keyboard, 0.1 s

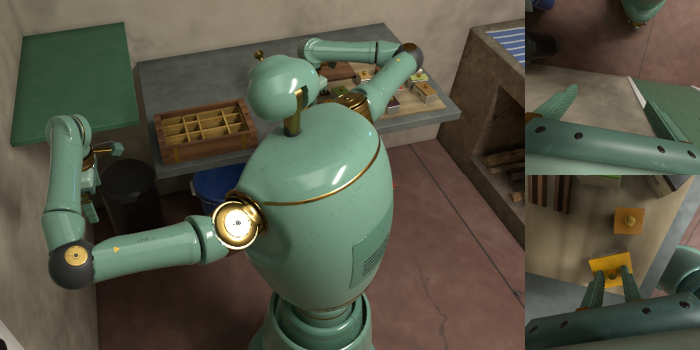R 139 1059 1355, 0 100 1, 69 0 -73, 27. L -419 896 789, 0 100 0, 18 0 -98, 110. Base. Camera 1124, -1 72 69, 100 2 0

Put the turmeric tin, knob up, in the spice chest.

-
